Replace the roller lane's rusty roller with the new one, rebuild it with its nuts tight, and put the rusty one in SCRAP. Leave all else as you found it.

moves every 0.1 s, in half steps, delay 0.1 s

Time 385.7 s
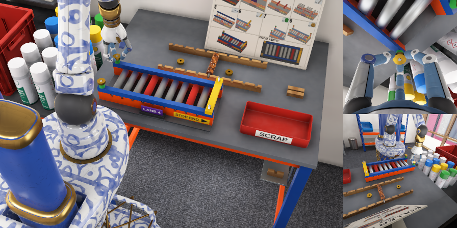C548 R445742536500600499402500518023t500481645i516510645m483511646e437625476

R502498499501620497500
R502498499501618497500
R502498499499618498500
R502498499499618498500m516487490
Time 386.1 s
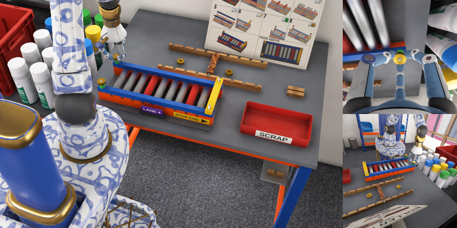C548 R445742536500600500451500587023t500481645i517509645m484511646e430625477

R501498497499618498500
R501498497500618500500
R501500497500620500500e466508504
R501500497499618498500
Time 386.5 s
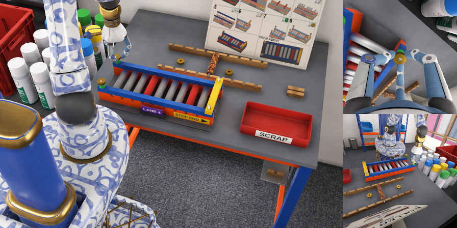C548 R446742536500600499536501593023t500480645i517509645m484510646e425626478

R501498497498618497500
R501498497499618498500
R501500497501620497500
R501500497499620498500
